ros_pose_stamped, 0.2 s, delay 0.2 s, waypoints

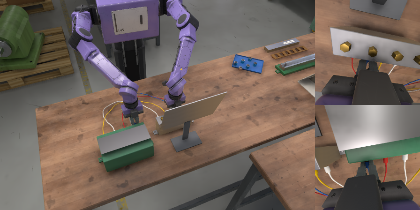R 663 -101 63, 18 2 -98, 12 -99 0, 12. L 635 109 61, -3 0 -100, 12 -99 0, 12. Base. Camera 1410 -174 1069, -63 16 -76, 26 97 -1
right_pose: {position: {x: 0.6628, y: -0.1013, z: 0.0626}, orientation: {x: -0.994, y: -0.060, z: -0.093, w: 0.005}}
right_gripper: {position: 0.0122}
left_pose: {position: {x: 0.6355, y: 0.1090, z: 0.0615}, orientation: {x: 0.998, y: 0.061, z: -0.014, w: 0.001}}
left_gripper: {position: 0.0120}
base: {forward: 0.0000, left: 0.0000, turn_left: 0.000}

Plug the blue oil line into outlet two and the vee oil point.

right_pose: {position: {x: 0.6815, y: -0.0988, z: 0.0611}, orientation: {x: -0.993, y: -0.061, z: -0.097, w: 0.006}}
right_gripper: {position: 0.0002}
left_pose: {position: {x: 0.6543, y: 0.1113, z: 0.0594}, orientation: {x: 0.998, y: 0.061, z: -0.019, w: 0.001}}
left_gripper: {position: 0.0002}
base: {forward: 0.0004, left: 0.0000, turn_left: 0.000}
